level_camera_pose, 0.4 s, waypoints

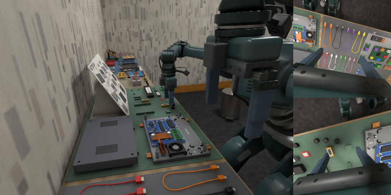R 93 345 828, 0 100 -1, 15 -1 -99, 80. L 132 141 275, 0 100 0, 15 0 -99, 110. Base. Camera 407, -2 37 93, 100 5 0
R523586457500600499515499401080 L533535319500600500515500401110 B500500500

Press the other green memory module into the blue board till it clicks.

R523586494500600499515499401080
